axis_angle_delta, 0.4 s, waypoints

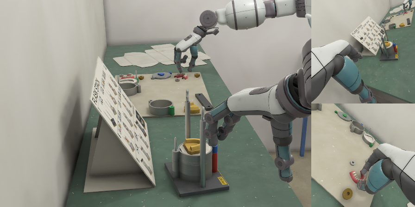R 534 -750 51, 4 0 -100, 98 20 4, 11, tips 21 36 153, 23 80 155, 8 55 93. L 551 501 262, 3 -23 -97, -66 73 -19, 119, tips 22 14 152, 30 -130 154, 6 -130 154. Base. Camera 734 1163 620, -3 -93 -36, -100 4 -4

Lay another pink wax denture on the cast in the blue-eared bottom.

right position: 0.0 0.0 -1.7; gripper: 1.1; thumb: 0.0 0.0 0.0; index: 0.0 0.0 0.0; middle: 0.0 0.0 0.1
left position: 0.0 0.0 0.0
base: 0.0 0.0 0.0
